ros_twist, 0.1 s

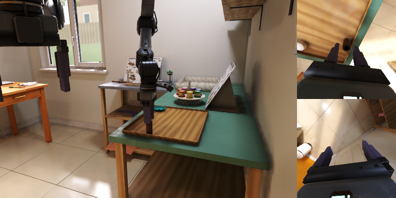R 442 -400 306, 0 0 -100, 0 100 0, 94. L 233 45 80, 0 0 -100, 57 -82 0, 45. Base. Camera 834 -465 374, -74 62 -26, 65 76 -2

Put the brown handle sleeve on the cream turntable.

right_twist: {linear: {x: 0.000, y: 0.000, z: 0.000}, angular: {x: 0.00, y: 0.00, z: 0.00}}
right_gripper: {position: 0.094}
left_twist: {linear: {x: -0.007, y: 0.003, z: -0.027}, angular: {x: 0.00, y: 0.00, z: 0.00}}
left_gripper: {position: 0.045}
cmd_vel: {linear: {x: 0.000, y: 0.000}, angular: {z: 0.00}}
